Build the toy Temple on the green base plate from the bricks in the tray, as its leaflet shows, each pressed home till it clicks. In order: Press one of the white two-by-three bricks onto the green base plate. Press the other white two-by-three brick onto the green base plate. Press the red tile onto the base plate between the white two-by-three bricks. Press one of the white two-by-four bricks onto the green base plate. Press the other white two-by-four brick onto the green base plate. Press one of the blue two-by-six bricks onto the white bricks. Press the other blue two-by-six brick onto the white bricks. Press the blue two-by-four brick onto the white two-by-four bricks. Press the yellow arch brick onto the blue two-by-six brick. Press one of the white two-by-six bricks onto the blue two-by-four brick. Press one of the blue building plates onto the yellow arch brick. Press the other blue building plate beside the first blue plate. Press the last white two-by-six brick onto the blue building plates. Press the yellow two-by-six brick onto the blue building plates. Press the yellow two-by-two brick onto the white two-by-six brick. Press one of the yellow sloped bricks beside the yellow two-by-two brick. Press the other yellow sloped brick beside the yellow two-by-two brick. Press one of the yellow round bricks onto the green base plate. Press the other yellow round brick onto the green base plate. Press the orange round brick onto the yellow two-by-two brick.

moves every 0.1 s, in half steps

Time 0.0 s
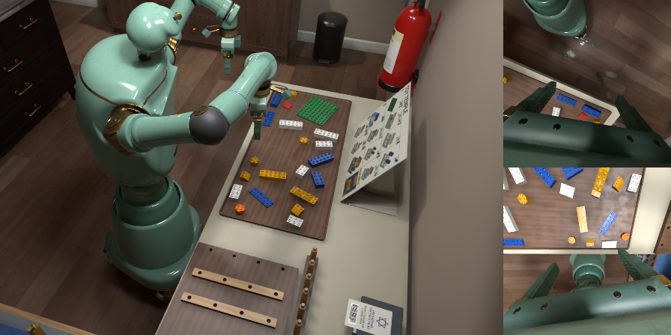C546 R511710502499600500495500400110e479656437 L483718604500600500505500600110e443673663

hold
R498494500 L498494500
R498482500e494482502 L498482500e500494500
R496466500500500498500e490468504 L496466500500500498500e502484500
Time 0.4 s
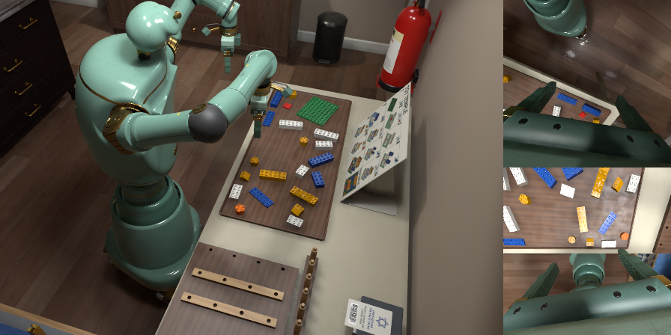C546 R511707502499600500495500400110e478655438 L484715604500600500505500600110e443672663

R496452500e486456505 L496454500e500470500
R496444500e484450507 L496446500e498460498
R498452500e486454507 L498452500e498460498
R500458498e488458506 L500458500e498462498
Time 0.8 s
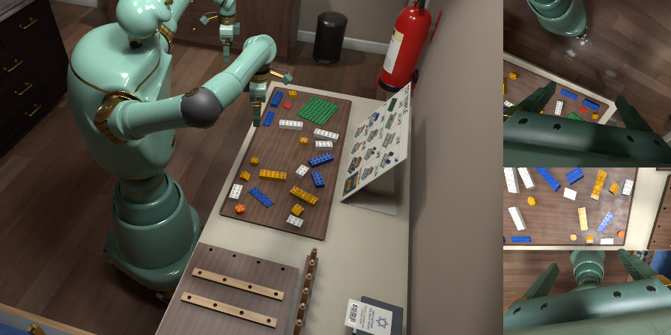C546 R510697502500600500495500400110e475645439 L483706604500600500505500600110e443664663

R500460498e490460506 L500460500e498462498
R498460500e490458506 L500458500e498462498
R500456500e490456508 L500456500e498460498
R500458500e490458506 L500458500e498460498
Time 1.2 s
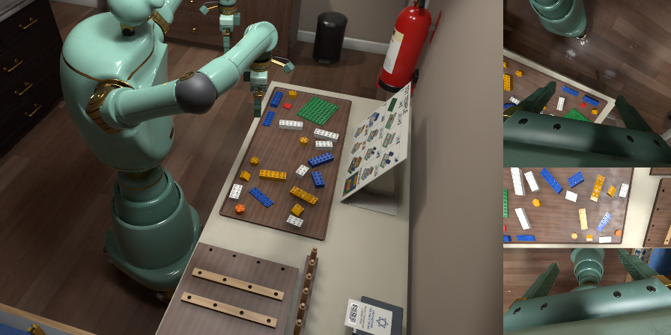C546 R510687502500600500495500400110e473635440 L483695604500600500505500600110e443655663

R500462500e492460506 L500460500e500464498
R502468500e494462506 L500468500e500466498
R502480500500500500500e496472504 L500482500e500476498
R500494500 L500494500500500502500e500494502
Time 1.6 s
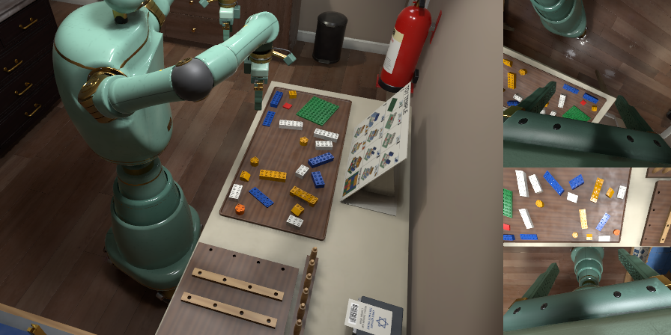C546 R510682502500600500495500400110e472627442 L483690604500600500505500600110e442648662

hold
hold
R500496500500500500500 L500496500
hold
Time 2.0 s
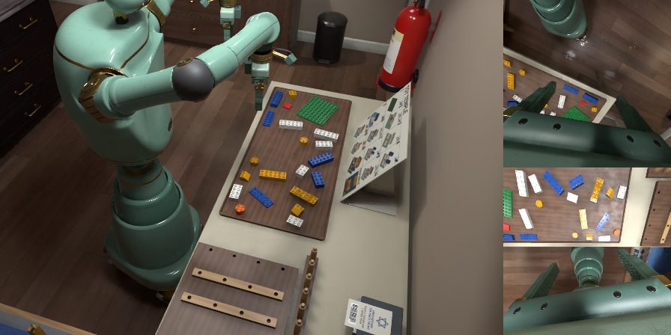C546 R511682502500600500495500400110e472627442 L484690604499600500505500600110e443649662

R496500494500502500500 L500500498500500500460
R489504484500506500500 L506508494500500500460
R481510467500510500500 L511518486500500498460
R468518447500516500500 L519530473500500498469
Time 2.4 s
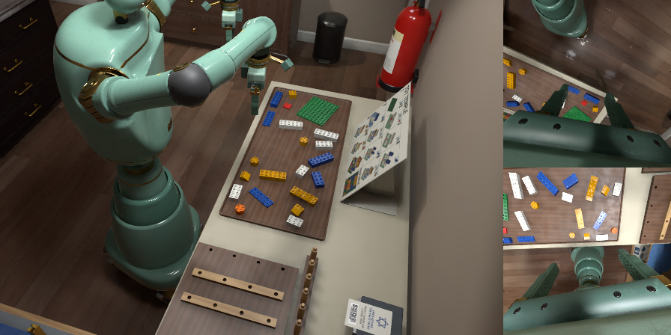C546 R508684497500600500489500401110e470628438 L486693601500600500505500600053e444649661

R459524429500522500500 L529542465
R453528418500528500500 L538554457502500500500
R449530412500530502500 L540558455
R449530410500530502500 L535554459500500498500
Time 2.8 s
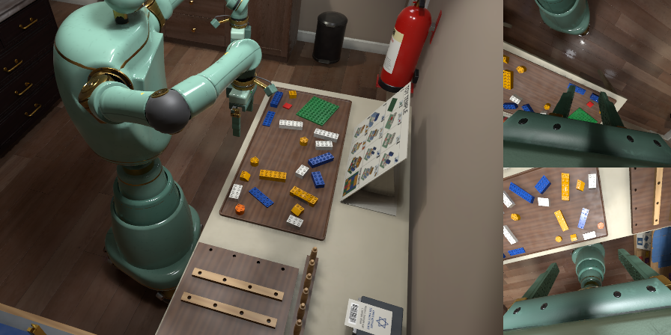C546 R498690479500600500468500405110e460633420 L494705592499600501505499600044e456650655

R447530410500530502500 L527542467
R445530408500530500500 L519528477
R447530408498530500500 L511516486
R447530410498530502500
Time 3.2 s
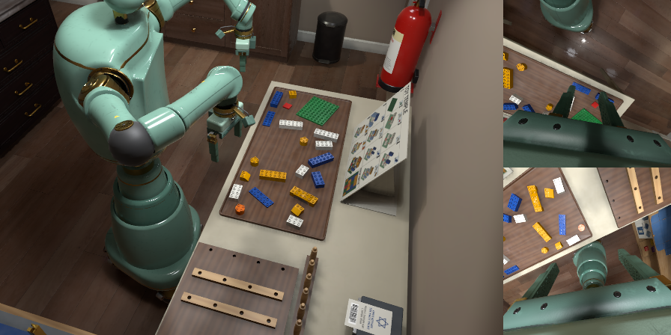C546 R488696461500600500450501413110e444641404 L497710588500600500505500600044e462652651

R445530410498530502500
R445530410498530500500
R445530410500530500500
R443530410500530502500
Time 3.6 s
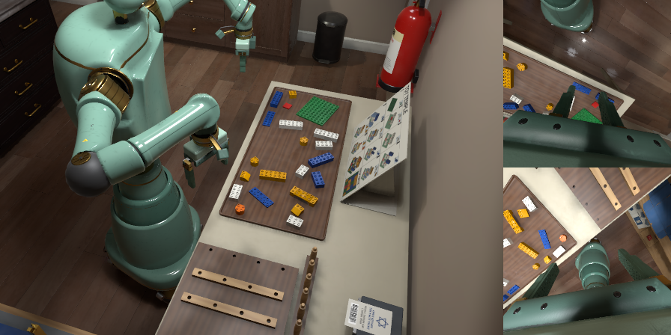C546 R475704439500600501430501429110e422653393 L497711588500600500505500600044e462652651

R441530410498530502500
R439528412496530502500
R437528414498530502500
R433528416498530502500
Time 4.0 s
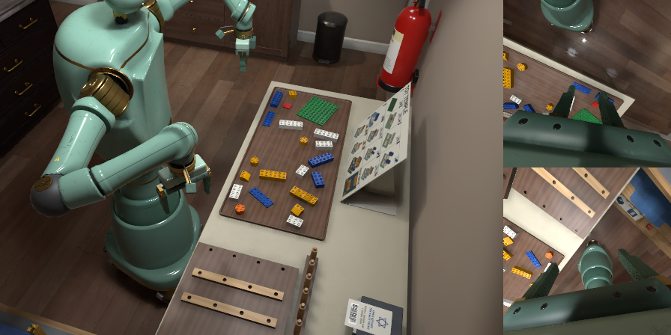C546 R461710421500600502415501447110e399669392 L497711588500600500505500600044e462652651

R431526416498530502500
R429524418498530502500e403516530
R423522423498530502500e405494533
R419518425496530500500e405486539
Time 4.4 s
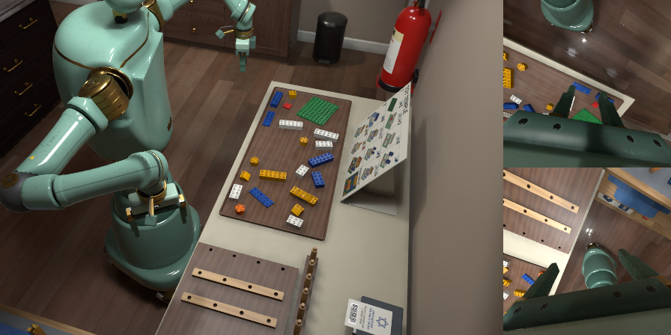C546 R446716404500600501406501467110e377674399 L497711588500600500505500600044e462652651

R419516429496530500500e419490541
R426516437498528502500e433482536
R438514446498522502500e451482532 L500500500
R455508462498516500500
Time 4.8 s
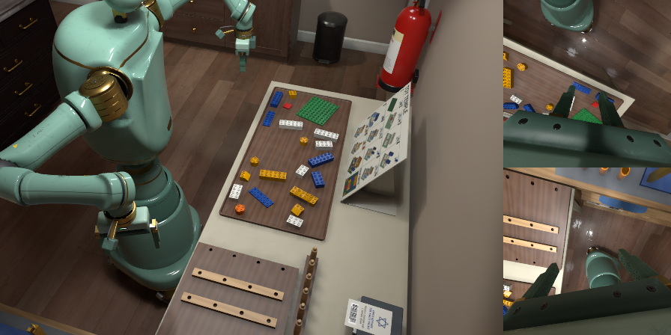C546 R431719391500600500401500485110e362671407 L497711588500600500505500600044e462652651

R471504477500510500500
R488500488
hold
R500500500
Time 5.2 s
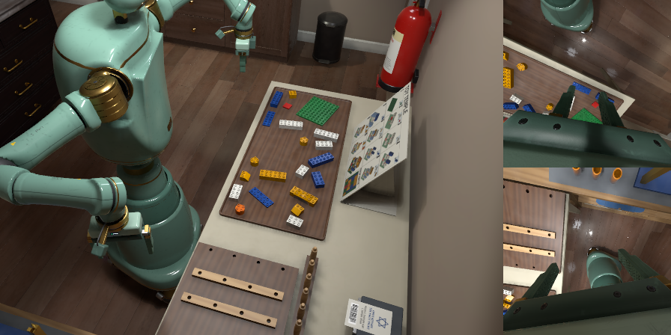C546 R429719389500600501401501488110e359671409 L497710588500600500505500600044e462652651

hold
B501500499
B504499497
B509497493
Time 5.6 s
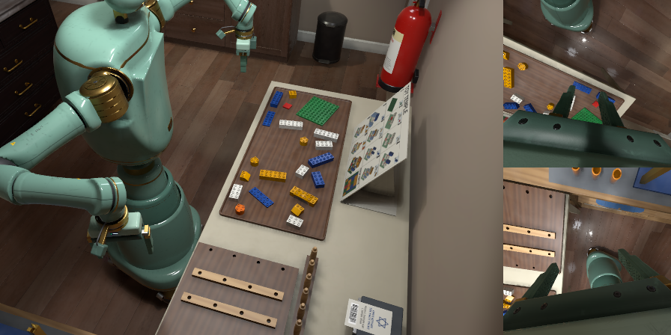C546 R429719389500600500401501489110e360671409 L499710587500600500506500600044e464652651

B514495488
B519493484
B524492481
B527491478
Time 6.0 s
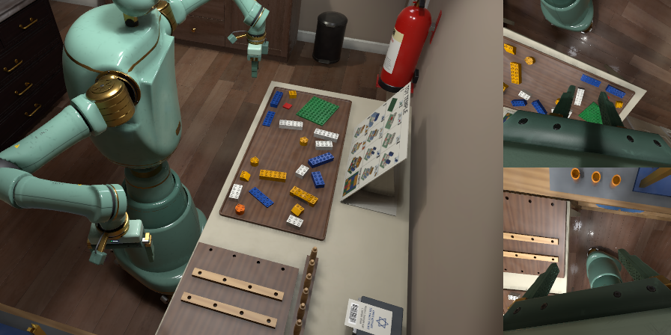C546 R430719383500600500400500494110e362671407 L511710577500600500511500599044e477652644

B529489476
B531488475
B532489474
B531489474
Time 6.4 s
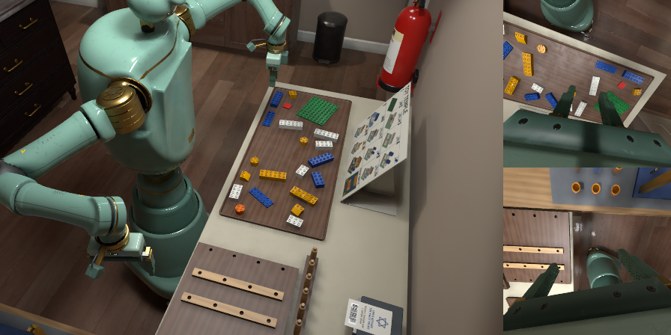C546 R432719375500600501400500502110e366671405 L527711562500600500519500598044e498652632

B530489475
B528490477
B525491480
B521493483
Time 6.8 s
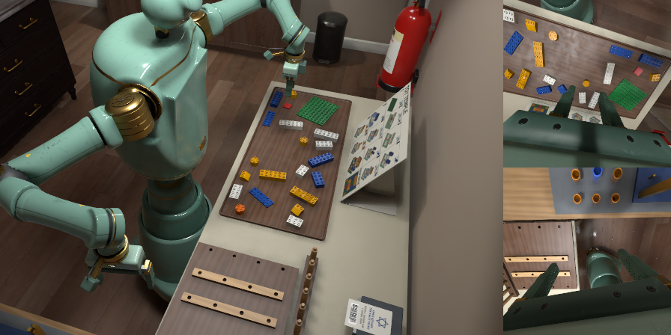C546 R433719368500600501400500509110e369671402 L541711549500600500526500597044e517652619

B516495487
B511496491
B506498495
hold
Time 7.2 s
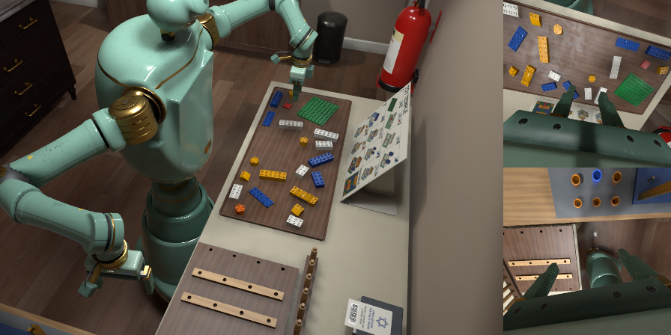C546 R433719366500600501401500511110e370671401 L545711544500600500528500596044e525652614

hold
hold
hold
L499498498500498500500
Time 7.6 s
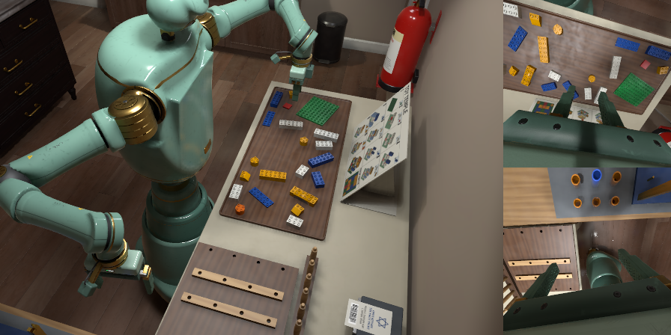C546 R433719366500600500401500511110e370671401 L545711544500600500528500596044e525652614

L502492491500490500500
L503486481500482500500
L507496465500474500500
L510508452500466500500
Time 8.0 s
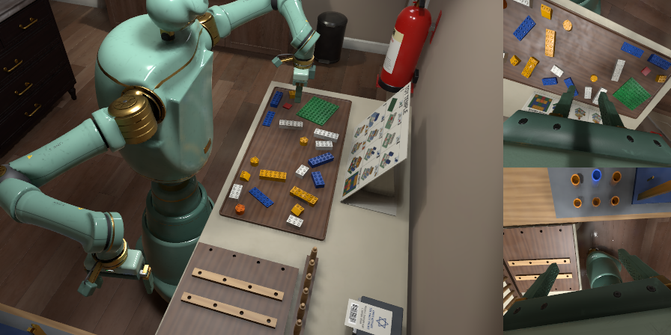C546 R433719366500600500401500511110e370671401 L546710538500600501512500599044e528650610

L511516447500462500500
L511520449499462498493
L511522449498462499500
L509524450498464499500
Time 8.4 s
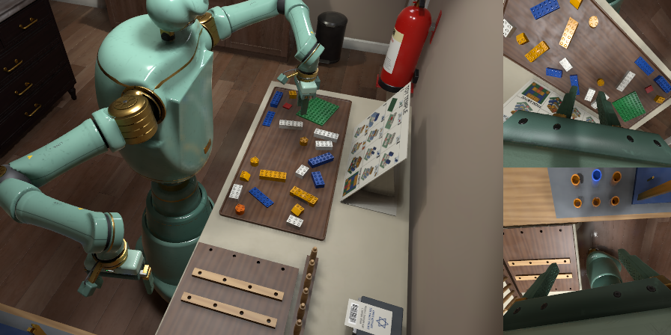C546 R433719366500600500401500511110e370671401 L548714527500600500482499598037e534649599

L509526450498464499500
L509526450498462499500
L510526452499462498500
L510528454499462498500
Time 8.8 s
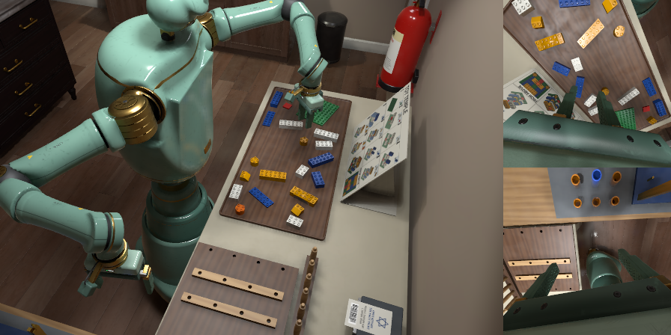C546 R433719366500600500401500511110e370671401 L550720516500600501455499589037e538649587

L510530454498462501500
L509532456498464501500
L506540467499464498500
L503550479499462498500
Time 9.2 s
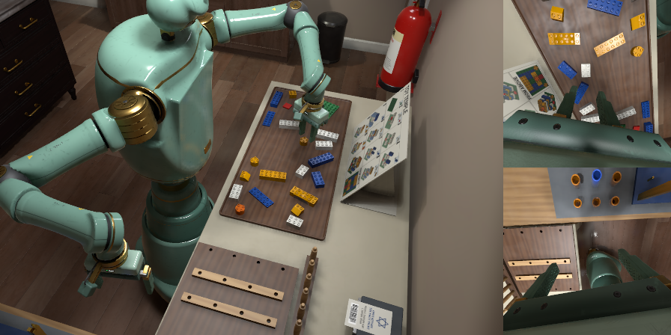C546 R433719366500600500401500511110e370671401 L552729507500600501432499573037e541652577

L504554491498462499500
L501558498498466499500
L500576500499478498500
L500592500499490498500
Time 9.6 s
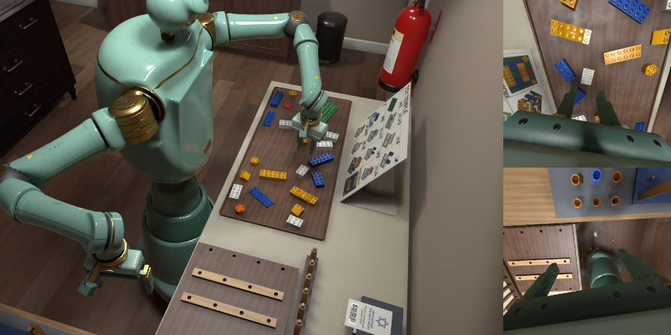C546 R433719366500600500401500511110e370671401 L552744506500600501418500557037e542659573

L501594502
L499584502
L499562502
L501538502
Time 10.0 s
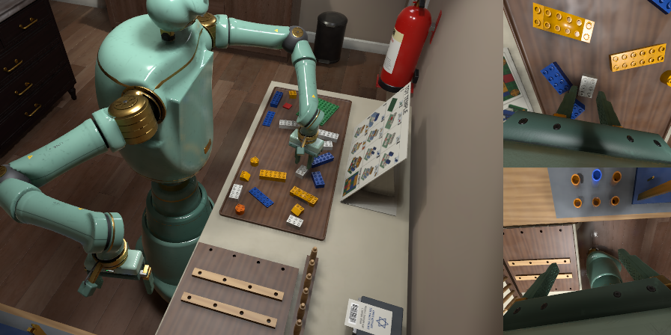C546 R433719366500600500401500511110e370671401 L552760507500600500417500556037e542671570

L500518500
hold
hold
hold
L501506502
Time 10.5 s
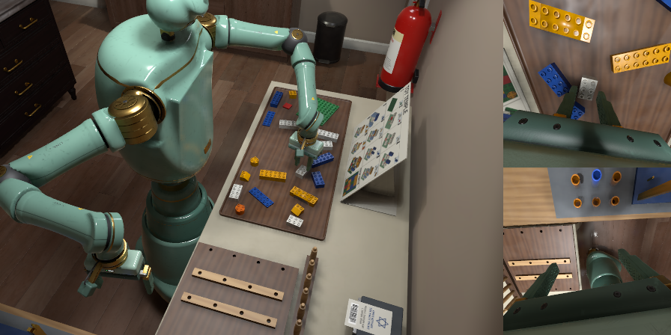C546 R433719366500600500401500511110e370671401 L552762506500600500417500556037e542672570

L501514504
L501524504
L501530502
L500526500
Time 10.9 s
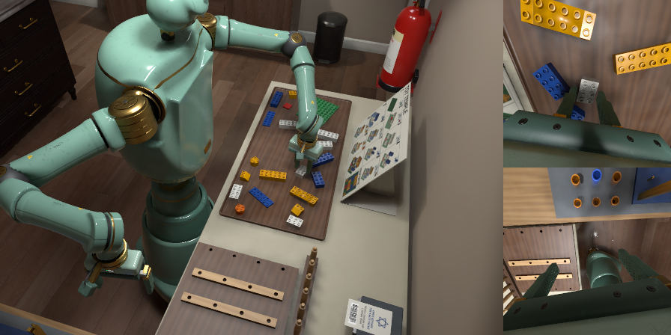C546 R433719366500600500401500511110e370671401 L553766507500600500417500556037e541676569

L498518501
hold
L501502502
hold
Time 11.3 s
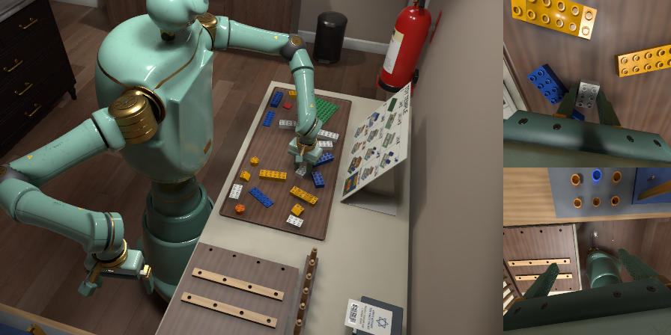C546 R433719366500600500401500511110e370671401 L553769507500600500417500556037e541677569

L500500500500500500463
hold
hold
hold
L500492500
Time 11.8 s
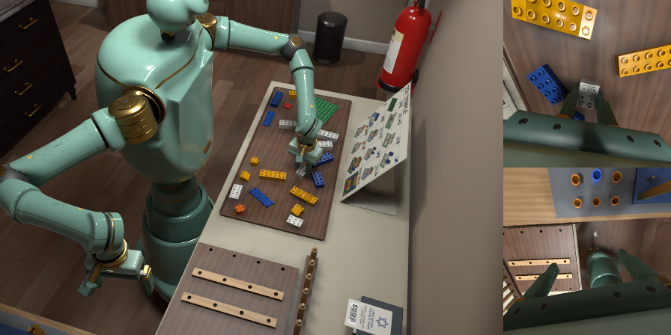C546 R433719366500600500401500511110e370671401 L552769507500600500417500556031e541677569

L500478500
L502460508
L503446520
L511450547501500502500
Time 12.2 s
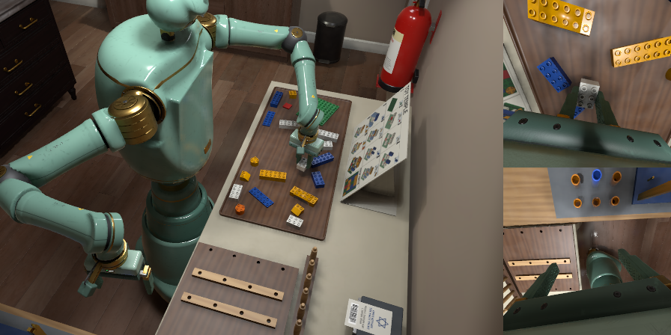C546 R433719366500600501401500511110e370671401 L553760510501600500418501557031e541672572

L519472578
L525492599
L526500605
L528500604
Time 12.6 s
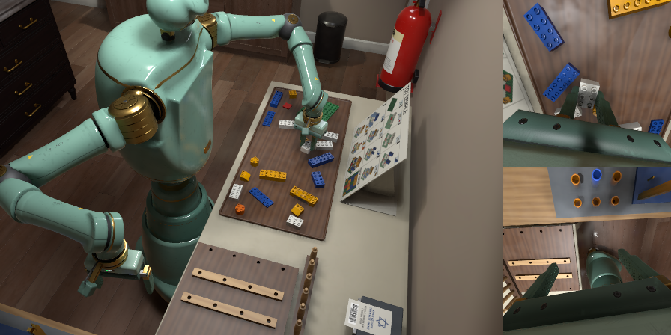C546 R433719366500600501401500511110e370671401 L559758531500600499418500557031e538669590

L526500603
L526500603
L526500603
L526502603501500502500
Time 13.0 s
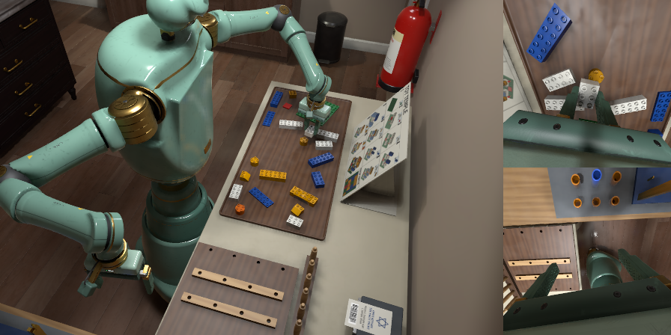C546 R433719366500600501401500511110e370671401 L565758554500600499418500557031e531669606

L526502603
L528502602
L528502602
L526504603
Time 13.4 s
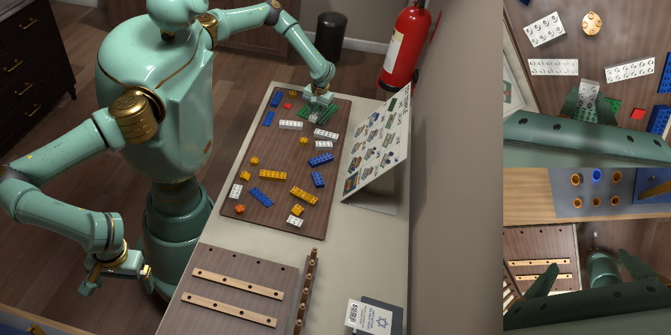C546 R433719366500600501401500511110e370671401 L571759577500600499418500557031e523669617

L526508603e474498528
L526508603e482500519
L528508602
L526510595
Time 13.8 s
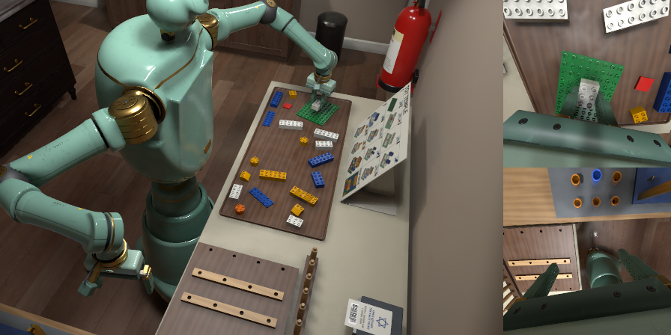C546 R433719366500600500401500511110e370671401 L577761599500600499418500557031e518670621

L521514585
L515518564
L510522539
L507518517
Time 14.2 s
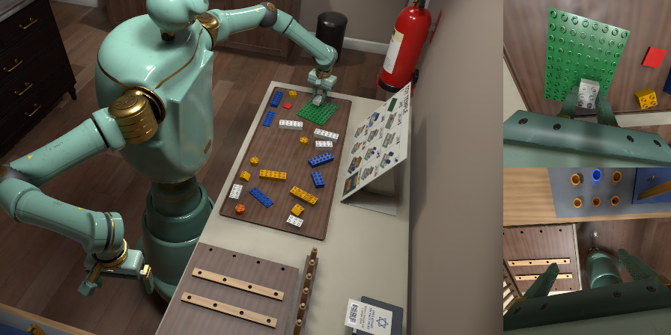C546 R433719366500600500401500511110e370671401 L581765611500600499418500557031e518673621

hold
L500500500500502500500
hold
hold
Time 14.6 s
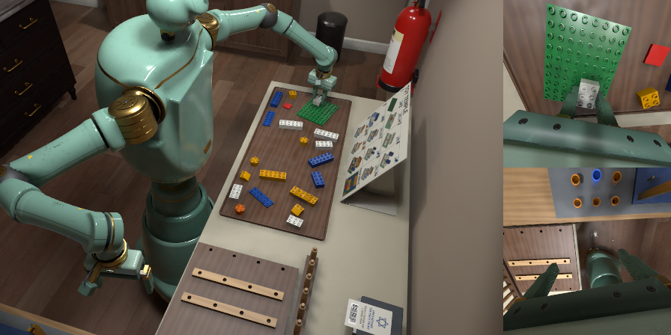C546 R433719366500600500401500511110e370671401 L581766611500600500418500557031e519674620

L504502499
L508504498501502498500
L506504498
L502504499500502500500
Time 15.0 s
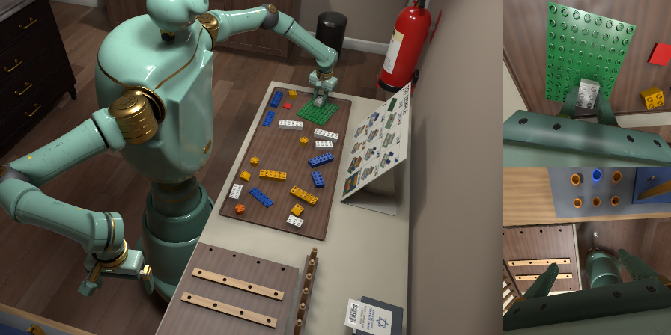C546 R433719366500600500401500511110e370671401 L582767611501600500419501558031e520674620

L500504500
L500504500
L500504500
L500504500
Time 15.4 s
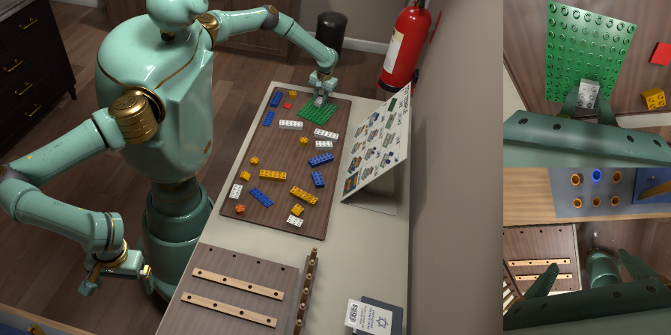C546 R433719366500600500401500511110e370671401 L582767611501600500419500558031e520675619

L498510501
L498514501
L498518501
L500520500
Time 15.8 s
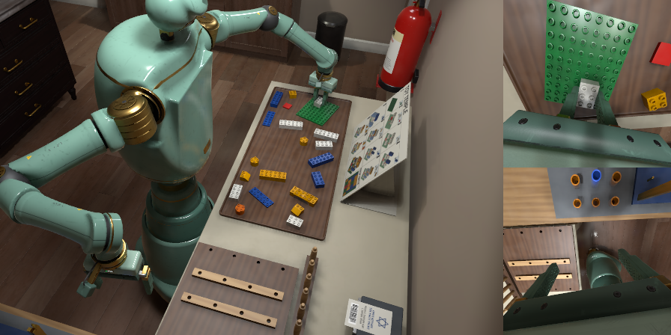C546 R433719366501600501401500511110e370671401 L582768611501600500419501558031e520675619

L500518500
hold
L498508501
L498502501
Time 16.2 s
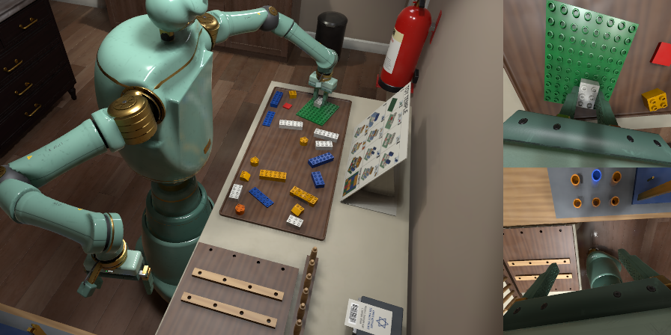C546 R433719366501600501401500511110e370671401 L582768611501600500419501558031e520675619

L498500501
hold
hold
L500500500500500500513
hold
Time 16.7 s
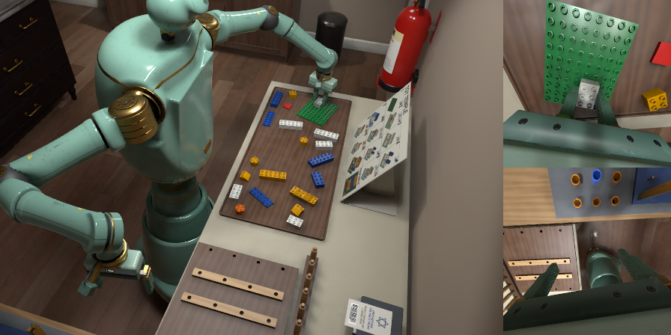C546 R433719366500600500401500511110e370671401 L582768611501600500419501558043e520675619

hold
hold
L500492500
L500478500
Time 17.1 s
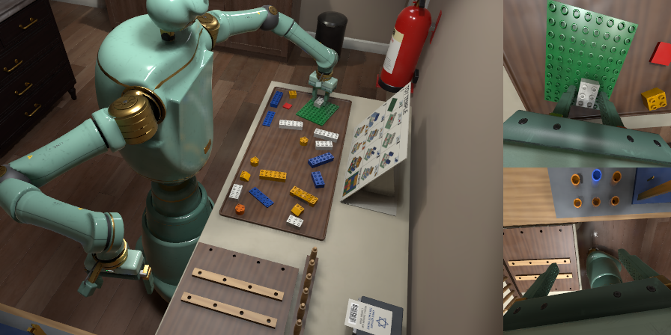C546 R433719366500600500401500511110e370671401 L582768611501600500419501558044e520675619

L497462490500502500496
L491448475500508500500
L486452450502514499500e491470513
L481472422504520499500e501476502
